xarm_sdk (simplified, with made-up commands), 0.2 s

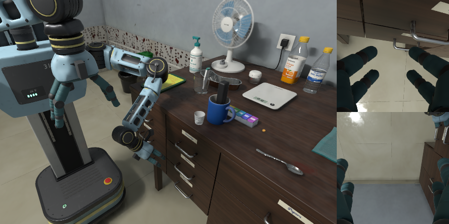R 504 37 977, 0 0 -100, 0 100 0, 112, tips 19 -66 131, 19 66 131, -19 66 131, -19 -66 131. L 419 285 558, 18 55 -82, 96 7 26, 39, tips 18 28 131, 19 -28 131, -19 -28 131, -19 28 131. Camera 921 -56 1222, -64 53 -56, 63 77 0
right.set_servo_cartesian([504.3, 36.6, 977.5, -179.9, -0.1, -180.0])
right.set_gripper_position(850)
right.move_thumb(18.6, -65.8, 131.2)
right.move_index(18.6, 65.7, 131.2)
right.move_middle(-18.6, 65.7, 131.2)
right.move_ring(-18.6, -65.7, 131.2)
left.set_servo_cartesian([418.9, 285.3, 558.1, 162.6, -31.0, 103.6])
left.set_gripper_position(300)
left.move_thumb(18.3, 27.9, 131.1)
left.move_index(18.6, -27.7, 131.3)
left.move_middle(-18.6, -27.9, 131.1)
left.move_ring(-18.6, 28.0, 130.9)

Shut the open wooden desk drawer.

finish()
